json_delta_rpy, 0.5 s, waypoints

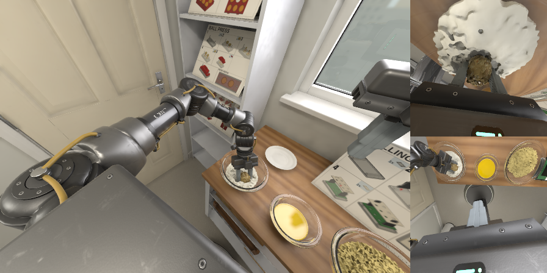R 377 -83 471, 0 0 -100, 0 -100 0, 0. L 483 69 33, -32 -32 -89, 70 -71 0, 44. Base. Head 34 46. Camera 117 46 646, 58 39 -72, 57 -83 0

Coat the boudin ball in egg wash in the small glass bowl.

{"right": {"position": {"x": 0.0, "y": -0.2, "z": 0.0}}, "left": {"position": {"x": -0.1, "y": -0.1, "z": -0.1}}, "head": {"pan": -0.1, "tilt": -0.1}}
